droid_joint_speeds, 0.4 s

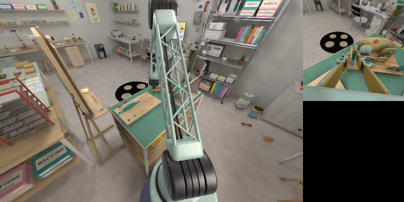R joints 36 49 117 12 -37 -4, 757 -586 94, 54 -55 -64, -71 -70 0, 26. Torso joints 164. Camera 40 152 770, 53 -52 -67, -70 -72 0

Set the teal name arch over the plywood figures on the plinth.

[0.00, -0.06, 0.06, 0.00, 0.00, 0.00, 0.85, 0.000]
